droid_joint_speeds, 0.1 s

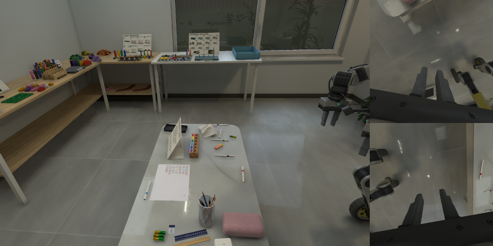R joints 66 6 -60 67 56 -103 -40, 516 -24 417, 0 0 -100, 100 2 0, 33. L joints 68 32 -50 69 62 -107 -13, 554 257 467, 0 0 -100, -64 -77 0, 18. Torso joints 379. Base. Camera 1104 879 919, 8 -87 -49, -100 -7 -4

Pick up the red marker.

[0.00, 0.00, 0.00, -0.02, 0.00, 0.01, -0.02, 0.70, 0.01, -0.02, -0.01, -0.03, -0.01, 0.00, -0.01, 0.84, 0.000, 0.210, -0.004, -0.10]
